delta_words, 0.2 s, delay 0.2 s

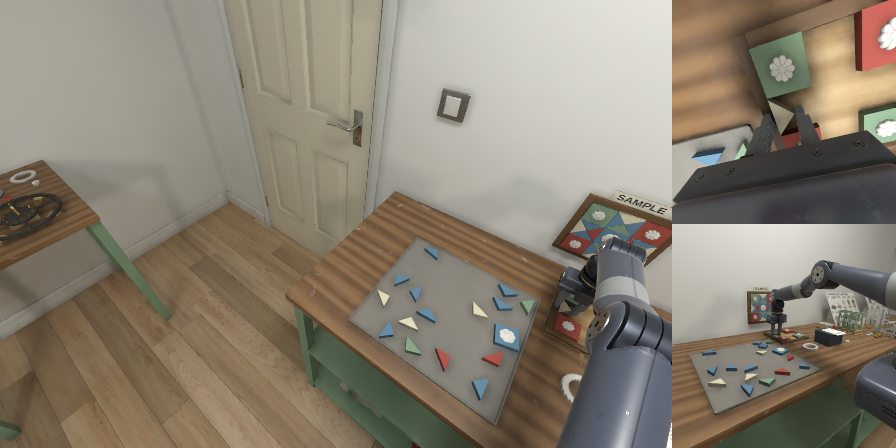R 641 743 436, 2 100 2, 79 0 -62, 33. Base. Camera 771, 0 70 72, 100 0 0

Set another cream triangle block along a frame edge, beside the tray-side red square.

R left 13 up 26 away 1 ccw 2 B500500500
